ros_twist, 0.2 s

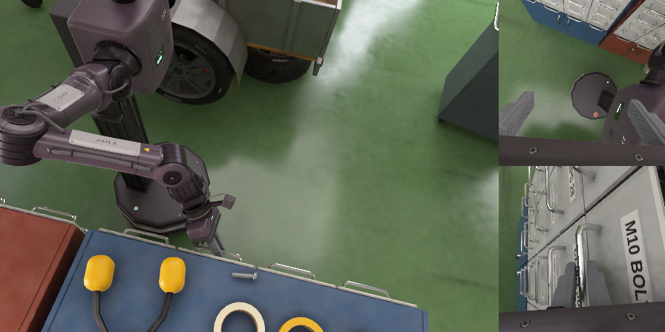R 456 -538 1169, 53 -45 -72, 0 -85 53, 12. L 309 -55 1567, 2 -32 -95, -96 -27 7, 110. Camera 501 -769 2080, -3 48 -88, 97 21 9

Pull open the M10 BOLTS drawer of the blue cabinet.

right_twist: {linear: {x: -0.001, y: 0.001, z: 0.002}, angular: {x: 0.00, y: 0.00, z: 0.00}}
right_gripper: {position: 0.000}
left_twist: {linear: {x: 0.000, y: 0.000, z: 0.000}, angular: {x: 0.00, y: 0.00, z: 0.00}}
left_gripper: {position: 0.110}
